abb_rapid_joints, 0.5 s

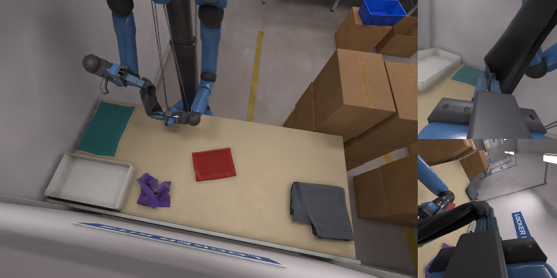R joints 3 21 133 80 -96 -106, 454 -15 514, 16 97 -17, 19 14 97, 6. L joints -4 1 99 89 -82 -71, 458 -31 266, 8 -100 0, -99 -8 15, 9. Torso joints 745. Base. Camera 955 367 1186, -41 -7 -91, -18 98 0
T_ROB_R: MoveAbsJ [2.8,21.2,132.8,79.8,-96.1,-106.4], vmax, fine, tool0;
T_ROB_R: g_MoveTo 5.7;
T_ROB_L: MoveAbsJ [-3.8,0.7,99.2,88.7,-81.8,-71.4], vmax, fine, tool0;
T_ROB_L: g_MoveTo 8.5;
Set_torso [745.4];
Set_base [0.0,0.0,0.0];

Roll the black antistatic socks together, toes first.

T_ROB_R: MoveAbsJ [1.8,21.5,132.7,78.9,-95.6,-106.0], vmax, fine, tool0;
T_ROB_R: g_MoveTo 3.8;
T_ROB_L: MoveAbsJ [-3.8,1.1,100.5,88.5,-81.9,-90.9], vmax, fine, tool0;
T_ROB_L: g_MoveTo 5.8;
Set_base [0.1,0.1,0.0];
